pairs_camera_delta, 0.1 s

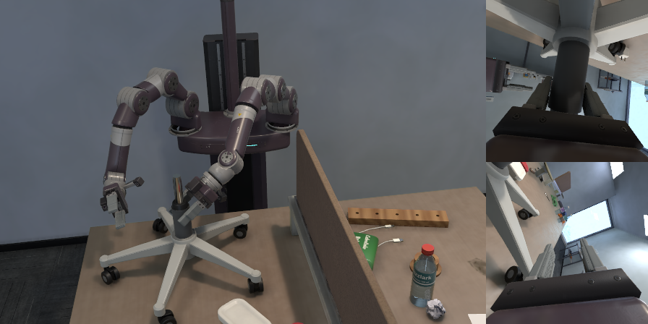R -382 167 1674, 23 47 -85, -25 -82 -52, 50. L -191 159 1646, -69 71 -11, 52 39 -76, 58. Base. Camera 1146, -5 -87 -49

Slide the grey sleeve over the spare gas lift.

L: position x=+0 y=+0 z=+0 rotation rx=+0.1 ry=+0.0 rz=-0.1 grip=+20 | base forward=+0 left=+0 turn_left=+0.0
